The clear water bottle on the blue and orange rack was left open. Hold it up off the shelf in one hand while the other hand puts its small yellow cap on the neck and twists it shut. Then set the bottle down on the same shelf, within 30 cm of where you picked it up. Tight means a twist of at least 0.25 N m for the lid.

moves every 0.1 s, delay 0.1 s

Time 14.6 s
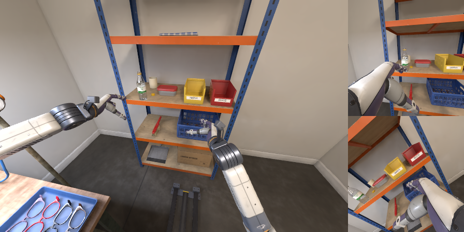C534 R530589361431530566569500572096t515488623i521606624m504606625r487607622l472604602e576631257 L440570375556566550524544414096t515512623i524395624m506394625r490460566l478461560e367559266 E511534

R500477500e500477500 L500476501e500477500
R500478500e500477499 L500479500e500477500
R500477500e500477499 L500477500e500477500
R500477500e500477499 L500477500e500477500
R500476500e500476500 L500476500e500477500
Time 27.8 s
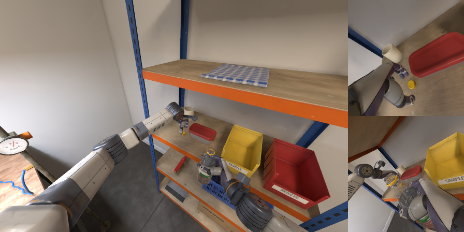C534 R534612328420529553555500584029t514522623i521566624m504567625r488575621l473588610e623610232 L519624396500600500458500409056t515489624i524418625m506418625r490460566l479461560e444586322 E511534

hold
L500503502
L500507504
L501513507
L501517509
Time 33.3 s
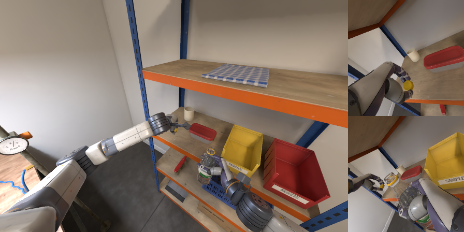C534 R534612328420529553555500584029t515522623i521566624m504566624r488575621l473588610e624610233 L502602371512595529484531406025t515475624i524436626m507435625r490457556l478458551e416593313 E511534

R477494500 L492456461490487502500
R471493500 L494458464488488503500e527472522
R470492500 L496462468488489503500e518454523
R471492499 L497467472489490503500e501429520
R470491499 L496467472489490503500e493411514
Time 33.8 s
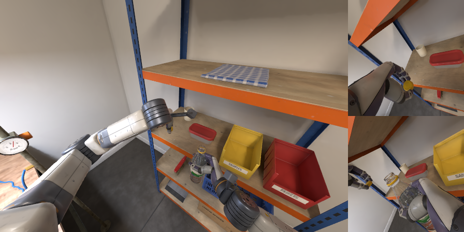C534 R523609328420529553555500584029t515522623i521566624m504566624r488575621l473588610e615617240 L498583352507598520503520402025t515475624i524436626m507435625r490457556l478458551e422581320 E511534

R466491499e471514522 L495465469488489503500e493403505
R463490499e466514525 L498467463489489502500e500412497
R461489500e462513524 L503474460490491502500e507427494
R461490500e461513523 L507486459493494501500e511447493
R463490500e463510521 L509497465496497501500e513464495
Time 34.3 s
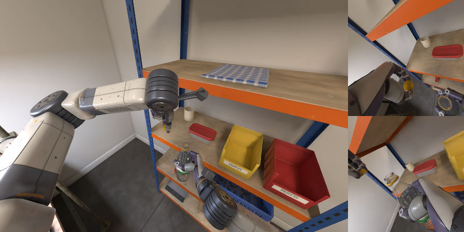C534 R509606328420529553555500584029t515522623i521566624m504566624r488575621l473588610e600624250 L496570338501600506518505402025t515475624i524436626m507435625r490457556l478458551e421541322 E511534

R471492500 L509505475e511477497
R479495500 L506508486e507485497
R489496500 L503506494499500500500e502492498
Rt502528493i500485497r501493498
L501500499499500500500
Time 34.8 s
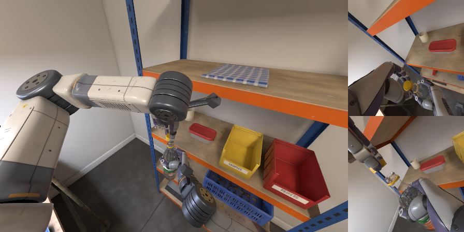C534 R494602328420529553555500584029t515522623i521566624m504566624r488575621l473588610e587628257 L500570325500600501522501402025t515475624i524436626m507435625r490457556l478458551e425529320 E511534

hold
hold
L499503500e497499499
L499506500499500499500e494498498
L498509501e494497497
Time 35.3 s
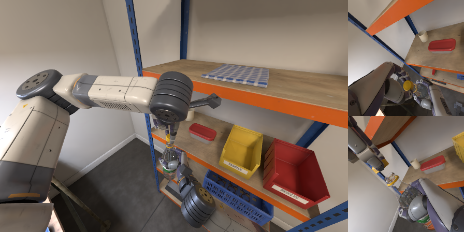C534 R494602328420529553555500584029t515522623i521566624m504566624r488575620l473588610e587628257 L500570325500600500522500402025t515475624i524436626m507435625r490457556l478458551e425529320 E511534

L498510501499500499500e494497497
L499508500499500499500e496496497
L500507499e498494497
L501505499e499493497
L501505500500501500500e498493497
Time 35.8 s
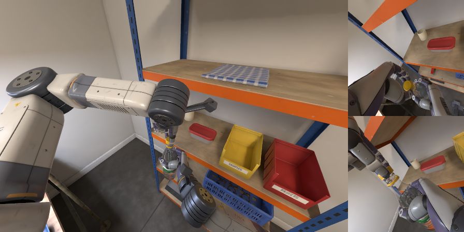C534 R494602328420529553555500584029t515522623i521566624m504566624r488575620l473588610e587627257 L499574325502600498522498403025t515475624i524436626m507435625r490457556l478458551e423527319 E511534

L500504500500506500500e494491494
L500504500500512500500e487491492
L499503499501518499500e481497491
L500502499501524499500
L500501499500531499500e469520494
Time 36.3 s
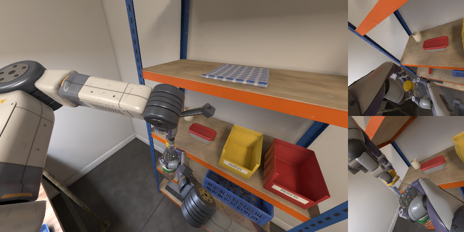C534 R494602328420529553555500584029t515522623i521566624m504566624r488574620l473588610e587627257 L500576325501600498509498400025t515475624i524436626m507435625r490457556l478458551e419523316 E511534

L500502499500538499500
L499502500500545499500
L499502499501551499500
L499501499501553499500
L500501499501553498500
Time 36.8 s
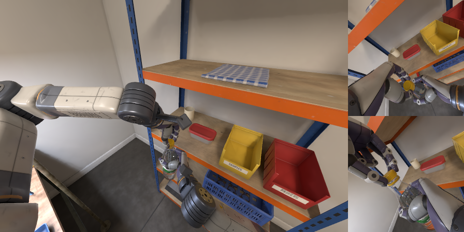C534 R494602328420529553555500583029t515522623i521566624m504566624r488575620l473588610e587628257 L500577325501600498445499416024t516475624i524436626m507435625r490457556l478458551e402535311 E511534

L500501500500552498500
L501501500500552498500e496519500
L500501500500553499500
L500501500501554499500
L500501499500555499500
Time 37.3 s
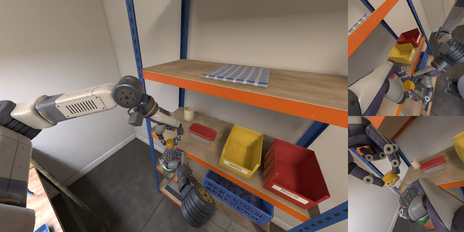C534 R494602328420529553555500583029t515522623i521566624m504566624r488575620l473588610e587628257 L500577325501600498401501488025t516475624i524436626m507435625r490457556l478458551e396545309 E511534

L501501499500555499500e531513522
L501502499500555499500e538505523
L500501499500555499500
L500501499500548500500e539502519
R500498499500499499500 L500500499500539500500
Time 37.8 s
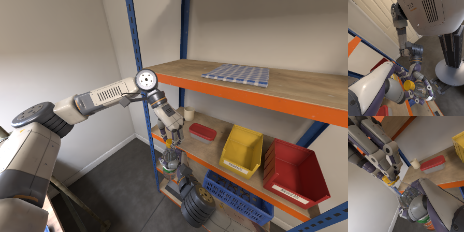C534 R494602328420529553555500583029t515522623i521566625m504566624r488575620l473588610e587628257 L499577325502600499430502571025t516475624i524436626m507435625r490457556l478458551e411551319 E511534

L500501499500525501500
hold
hold
Rt504528493i499484495
hold
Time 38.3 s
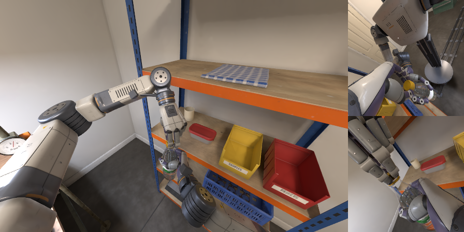C534 R494602328420529552554500584029t515522623i521566625m504566624r488575620l473588610e587627257 L499577324502600498461503592024t516475624i524436626m507435625r490457556l478458551e420552323 E511534

Lt500493498i499505498m500503499
Lt500499500i500501500m500501500
Lt500502500i500498500m500498500
Lt500503500i500496500m500496500
Ri499486496 Lt500505500i500491500m500493500r500501501l500501501
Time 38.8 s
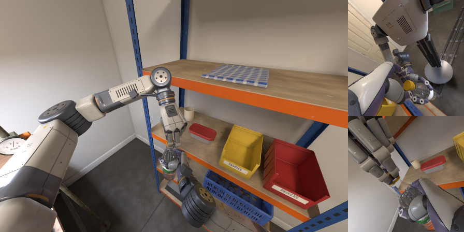C534 R494602328420529552554500584028t515522623i521565624m504566624r488574620l473588610e587627257 L499577324502600498461502592026t516476624i524436626m507435625r490457556l478458551e420552323 E511534

Li500491500m500494500r500501502
Lt499501500i500495500r500502506l500501504
Lr500501504
L500499500500496500500t499500500i500500499m500498500r500501507l501501506
L500499500500485500500
